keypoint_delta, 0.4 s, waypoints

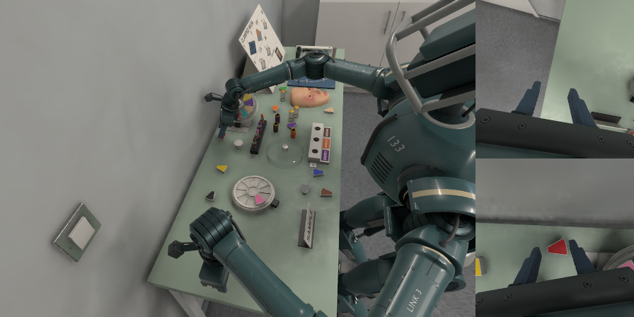R -135 772 882, -36 93 1, 0 -1 100, 48. L -84 650 246, 0 100 0, 26 0 97, 47. Base. Camera 1620, -6 73 68, 100 9 0

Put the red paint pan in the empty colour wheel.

R500526501 L500500500 B500500500
